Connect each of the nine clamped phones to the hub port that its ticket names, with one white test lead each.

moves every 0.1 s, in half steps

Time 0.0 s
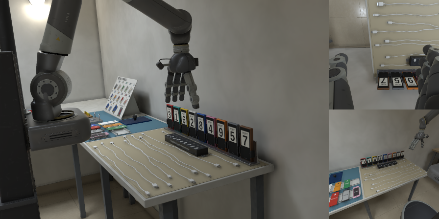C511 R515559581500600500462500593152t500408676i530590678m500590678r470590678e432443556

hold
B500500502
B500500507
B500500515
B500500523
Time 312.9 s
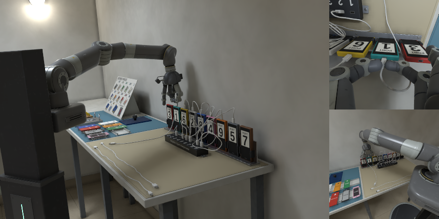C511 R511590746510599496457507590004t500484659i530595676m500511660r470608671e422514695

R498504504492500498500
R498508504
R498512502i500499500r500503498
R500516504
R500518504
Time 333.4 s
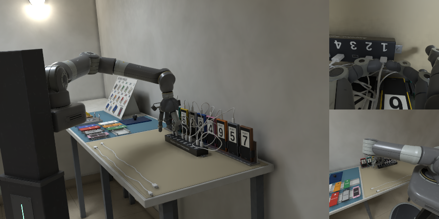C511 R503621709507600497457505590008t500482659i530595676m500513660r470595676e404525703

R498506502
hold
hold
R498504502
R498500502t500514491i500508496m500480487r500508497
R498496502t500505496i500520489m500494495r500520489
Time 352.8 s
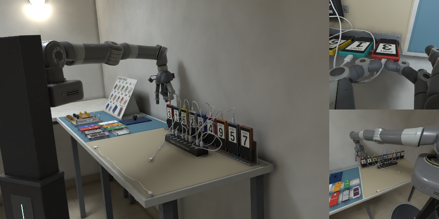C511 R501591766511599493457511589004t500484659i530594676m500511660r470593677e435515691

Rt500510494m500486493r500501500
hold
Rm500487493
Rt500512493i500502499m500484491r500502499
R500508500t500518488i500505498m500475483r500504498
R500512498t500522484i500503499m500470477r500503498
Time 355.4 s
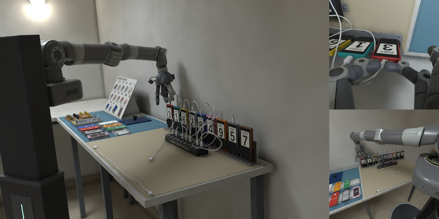C511 R501592765512599494457511590005t500482657i530603673m500510656r470603673e436516690

R500526500t500496500i500522486m500509503r500520487e488500505
R498508502i500517487m500511505r500513490e486492507
R498484504t500495503i500506494m500510504r500510491
R496452504i500505496m500504501r500507494
R494440502t500499501i500505496m500499500r500505496
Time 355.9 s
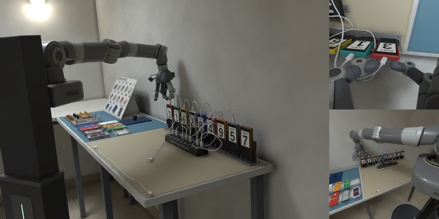C511 R501587766511599494457511589021t500477658i530620661m500522661r470623658e433512692

R492442498i500505496m500498499
R490452495t500501500
R486464493e457464518
R488478491i500501499e461474514
R492490496e479490509
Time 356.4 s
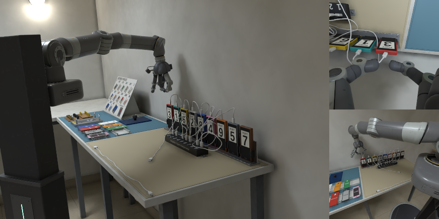C511 R498577764511599494457510589019t500478658i530623659m500520660r470625657e423501697

Ri500502498
hold
hold
R500516500506500498500i500502498
R500530500514500499500t500503498i500501499m500496498r500499501
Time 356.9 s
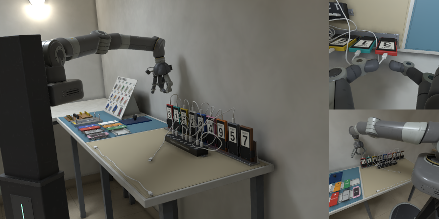C511 R498579764511599495457509590019t500478658i530622659m500520660r470625657e421501698

R502538500516500499500t500502499i500502498m500498500r500499500
R508536498516498497500t500503498i500501499m500495498r500498501
R512534499512498497500t500506497i500498502m500491496r500495504
R514528503508500496500t500500501i500504496m500501501r500502499
R512522505504500498500
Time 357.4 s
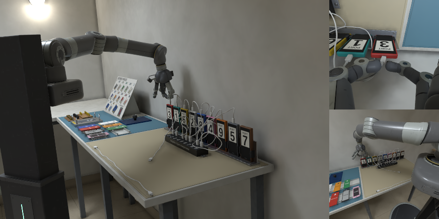C511 R501588765514599508456499590009t500482656i530621661m500514658r470623658e414501701

R512516503502500500500i500505496
Ri500505496
hold
Ri500501499
R500500500i500501499
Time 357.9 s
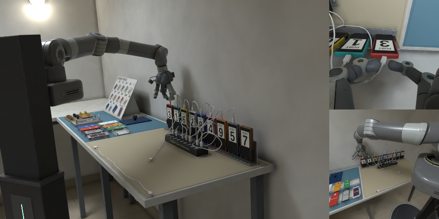C511 R502590765513599509456498590015t500480658i530623658m500518660r470625657e416502700

Rt500505500i500501499m500496500
Rm500495500
Rt500505500m500495500
Rt500504500m500495500
Rt500504500m500495500
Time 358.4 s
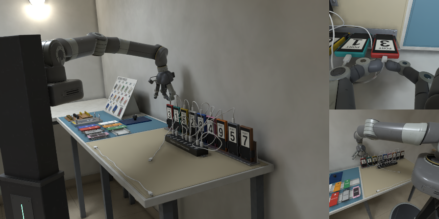C511 R502590765513599509456498590003t500485658i530623659m500512660r470625657e416502700

Rt500504500m500495500
Rt500504500m500495500
Rt500504499m500495500
Rt500505500m500495500
Rm500495499
Rt500500499m500498499
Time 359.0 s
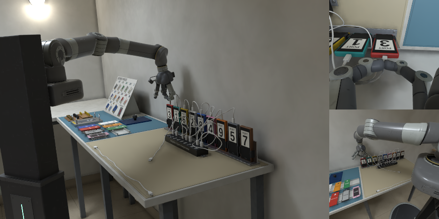C511 R502590765513599509456498590000t500489659i530623659m500507662r470625657e416502700

Rt500505496i500500499m500490494r500498502
Rt500509493i500496503m500484489r500494505
Rt500513491i500493506m500479486r500492507
Rt500512492i500493505m500480487r500492506
Rt500513492i500495504m500479486r500492506
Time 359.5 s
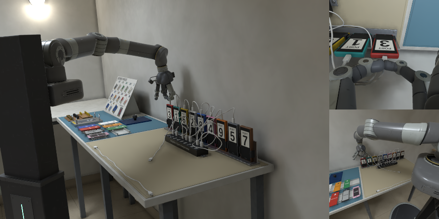C511 R502590765513599509456498590000t500489658i530613667m500507660r470616664e416502700

R500500502t500518487i500496503m500471478r500492506
R498502506t500519487i500494504m500470477r500492505
R498504506i500497502r500492505
R498508502i500498501m500470477r500493504
R498512500t500519487i500498501r500492504
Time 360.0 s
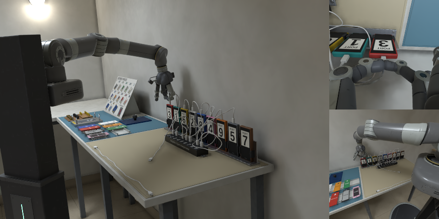C511 R502590766513599509456498590000t500490658i530608670m500506660r470605671e416503700

R498514502i500497502r500493504
R500516502i500496503r500494503
R500520500i500496502r500494503
R500522500i500499500r500496502
R498524500i500502498r500497501
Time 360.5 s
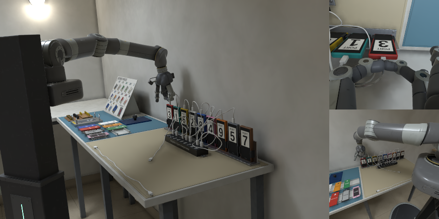C511 R502591766514599509456498590000t500490657i530603673m500507659r470596676e417504700

Ri500498501
Ri500495502r500499500
R500518502
R500510502i500496502
R500508502i500495502
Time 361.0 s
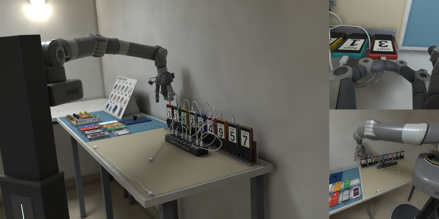C511 R502591766514599509456498590000t500490657i530599675m500506659r470595676e416504700

hold
R498508500
hold
hold
R500502500m500471478
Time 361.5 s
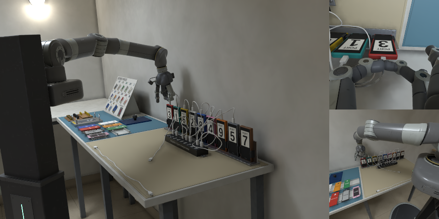C511 R501591766514599509456498590000t500490657i530595676m500506660r470595676e416504700

R500498500t500512491i500508496m500479485r500508496
R500494500t500499497i500520489m500498495r500520489
R498486500t500489501i500522487m500511500r500519489
R498476500t500488501i500520487m500514500r500520487
R498464498t500488502i500514489m500513502r500514489
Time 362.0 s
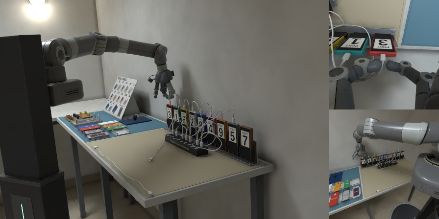C511 R501587766513599509456498590012t500481658i530619662m500516659r470618663e416501700

R496452496t500495500i500508493m500506501
R496442498t500499500
R492442498
R490452493
R488464493
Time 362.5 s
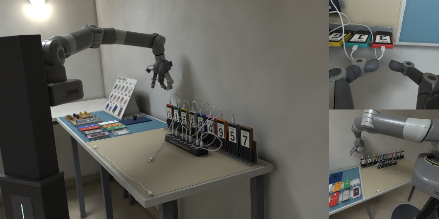C511 R499573765513599509456498590018t500478658i530624657m500520660r470624657e412493700

R488476493
R490490495
hold
hold
hold
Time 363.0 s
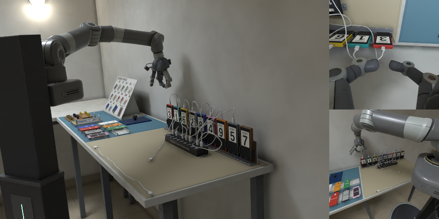C511 R498571764513599509456498590018t500478658i530624657m500520660r470624657e410490700

R487498477
R473496450
R464506418494492506500
R468520392487484511500
R478532383481476519500
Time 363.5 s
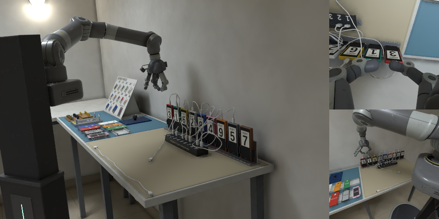C511 R490573744507600504449500586018t500478658i530624657m500520660r470624657e399482701

R482538383477470525500
R486542383475468525500
R488542383473468525500
R488546383473468527500e532526500
R490548383475468527500e530538504
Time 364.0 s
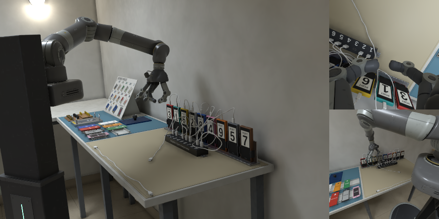C511 R485585712486597481425502566018t500478658i530624657m500520660r470624657e405483700

R490550383475468525500
R490550387475468525500
R490554387473468525500
R492556387473468525500
R492558389475468525500
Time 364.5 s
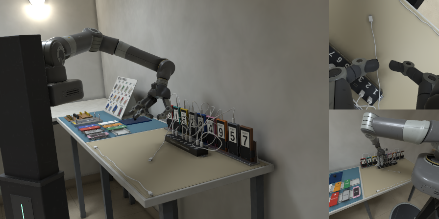C511 R482598683475586456409496542018t500478658i530624657m500520660r470624657e411497701

R492560389477470523500
R492562391481476519500
R492564395485482513500
R493564409492490506500
R496558428
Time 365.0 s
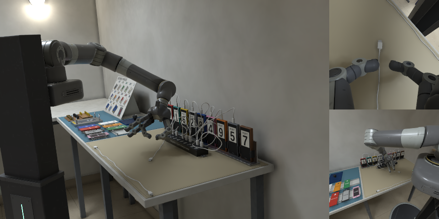C511 R480615654473574438404485525018t500478658i530624657m500520660r470624657e413515701

R498546454
R499536476
R498520492
hold
hold
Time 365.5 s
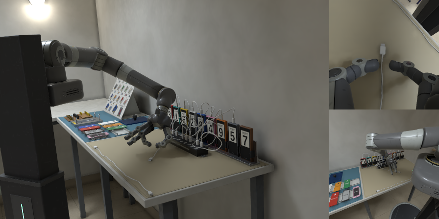C511 R479623647473574438404486525018t500478658i530624657m500520660r470624657e414520700

hold
R498506494
R495516484
R490530469500498500500
R486540463e492536498
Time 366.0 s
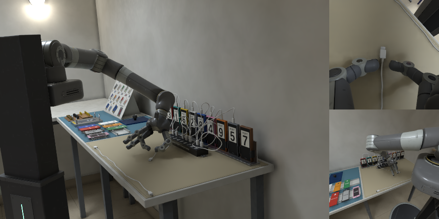C511 R478628643474574438404486524018t500478658i530624657m500520660r470624657e414523700

R489538473500498500500
R495526486
R498516494
R498512498
R498508500
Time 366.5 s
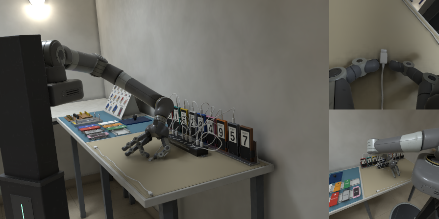C511 R477633639474574437404486523018t500478658i530624657m500520660r470624657e413528700

R500506500
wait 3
Rt500504501m500495500
hold
Rt500504501m500495500
Rt500503501m500495500
